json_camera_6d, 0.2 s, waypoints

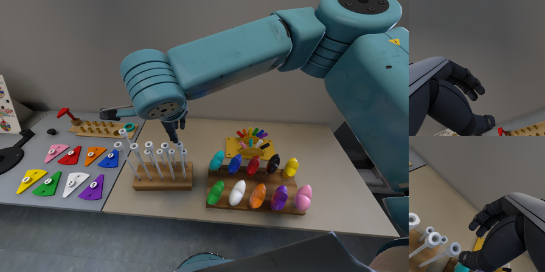R -73 -12 420, 0 67 74, 7 -74 67, 36, tips 15 21 124, 24 72 125, 6 72 125. L -396 -245 178, -8 38 92, 21 91 -36, 36, tips 15 -21 124, 24 -72 125, 7 -72 125. Base. Head -13 48. Camera 624, 0 -67 -74
{"right": {"position": [-0.073, -0.012, 0.420], "rotation": [-0.997, -0.052, 0.051, 0.073, -0.739, 0.670], "gripper": 0.036, "thumb": [0.015, 0.021, 0.124], "index": [0.024, 0.072, 0.125], "middle": [0.006, 0.072, 0.125]}, "left": {"position": [-0.396, -0.245, 0.178], "rotation": [0.974, -0.171, 0.150, 0.214, 0.910, -0.356], "gripper": 0.036, "thumb": [0.015, -0.021, 0.124], "index": [0.024, -0.072, 0.125], "middle": [0.007, -0.072, 0.125]}, "base": [0.000, 0.000, 0.000], "head": [-0.227, 0.836]}

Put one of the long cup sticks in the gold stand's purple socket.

{"right": {"position": [-0.073, -0.003, 0.430], "rotation": [-0.997, -0.052, 0.051, 0.072, -0.739, 0.669], "gripper": 0.036, "thumb": [0.015, 0.021, 0.125], "index": [0.023, 0.073, 0.126], "middle": [0.006, 0.072, 0.125]}, "left": {"position": [-0.396, -0.245, 0.178], "rotation": [0.974, -0.171, 0.151, 0.215, 0.910, -0.356], "gripper": 0.035, "thumb": [0.015, -0.022, 0.124], "index": [0.024, -0.072, 0.125], "middle": [0.006, -0.072, 0.125]}, "base": [0.000, 0.000, 0.000], "head": [-0.227, 0.836]}
